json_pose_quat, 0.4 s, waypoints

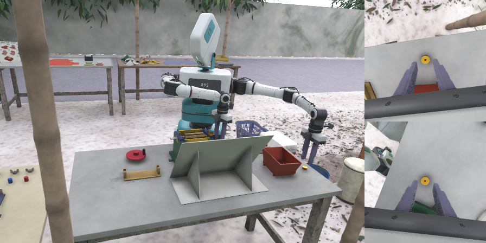R 307 111 68, 0 0 -100, 76 65 0, 40. L 477 574 65, 0 0 -100, 93 36 0, 41. Base. Camera 1764 -42 748, -93 -5 -37, -7 100 5
{"right": {"position": [0.307, 0.111, 0.068], "rotation": [0.002, 0.416, 0.909, 0.000], "gripper": 0.040}, "left": {"position": [0.477, 0.574, 0.065], "rotation": [0.000, 0.565, 0.825, 0.000], "gripper": 0.041}, "base": [0.000, 0.000, 0.000]}

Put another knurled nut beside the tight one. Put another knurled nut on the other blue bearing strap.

{"right": {"position": [0.308, 0.111, 0.017]}, "left": {"position": [0.478, 0.574, 0.016]}}
